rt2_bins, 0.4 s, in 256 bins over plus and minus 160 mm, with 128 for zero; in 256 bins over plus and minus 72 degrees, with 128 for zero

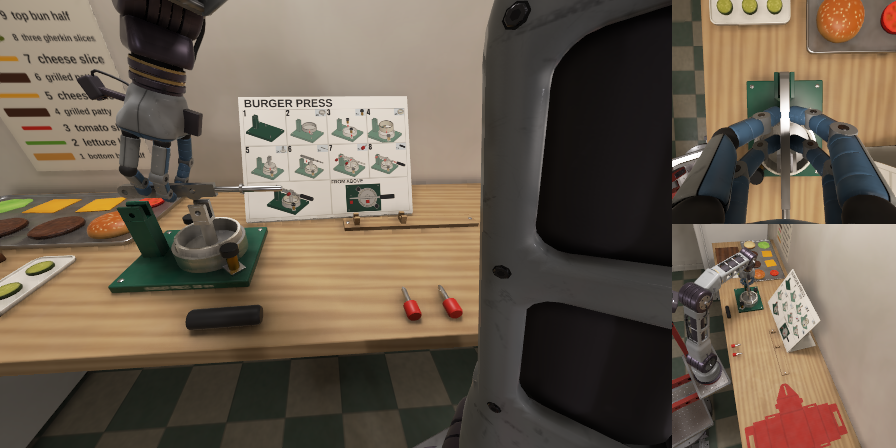R 764 298 147, 10 32 -94, 96 -28 0, 3, tips 18 -8 146, 18 11 146, -18 11 146, -18 -9 146. Base. Head -21 31. Camera 333 158 291, 80 -31 -51, -36 -93 0

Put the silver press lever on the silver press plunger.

0 129 128 123 127 128 129 255 128 128 128 128 128 128 128 128 128 128 128 128 128 128 128 128 128
